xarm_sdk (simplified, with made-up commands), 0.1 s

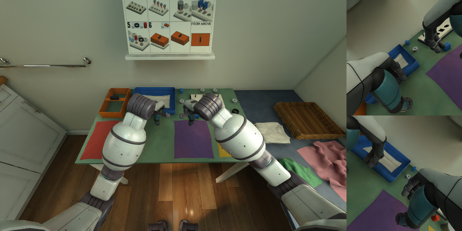R 598 -90 121, 0 0 -100, 99 17 0, 50, tips 21 23 153, 30 93 154, 6 93 155. L 597 80 121, 0 0 -100, -99 16 0, 50, tips 21 -23 153, 29 -93 154, 6 -93 155. Base. Head 0 52. Camera 170 1 694, 61 0 -79, 0 -100 0
right.set_servo_cartesian([597.6, -90.4, 120.5, 179.8, 0.3, 99.8])
right.set_gripper_position(355)
right.move_thumb(21.5, 23.0, 153.2)
right.move_index(30.1, 93.0, 154.2)
right.move_middle(5.9, 93.1, 154.6)
left.set_servo_cartesian([597.2, 79.9, 121.4, 180.0, 0.2, -99.4])
left.set_gripper_position(357)
left.move_thumb(21.2, -22.7, 153.1)
left.move_index(29.5, -93.0, 154.5)
left.move_middle(5.8, -93.4, 154.5)
base.move(0.0, 0.0, 0.0)
head.move(-0.1, 52.1)

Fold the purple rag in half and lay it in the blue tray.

right.set_servo_cartesian([573.7, -131.4, 115.8, 180.3, 0.2, 99.6])
right.set_gripper_position(354)
right.move_thumb(21.6, 22.7, 153.2)
right.move_index(30.1, 93.1, 154.1)
right.move_middle(6.0, 93.2, 154.5)
left.set_servo_cartesian([573.6, 38.4, 116.8, 179.6, 0.1, -99.5])
left.set_gripper_position(356)
left.move_thumb(21.4, -22.5, 153.2)
left.move_index(29.5, -93.1, 154.4)
base.move(-0.1, 0.0, 0.0)
